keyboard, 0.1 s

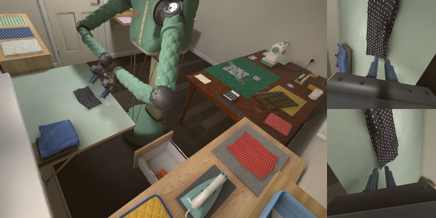R -430 810 1059, -50 76 -41, -60 -65 -48, 19. L -306 810 904, -50 76 -40, 60 65 48, 19. Base. Camera 1663, 11 69 72, 99 -16 0

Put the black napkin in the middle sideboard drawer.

R> r7 w1 i1 l2 L> r7 i1 l2
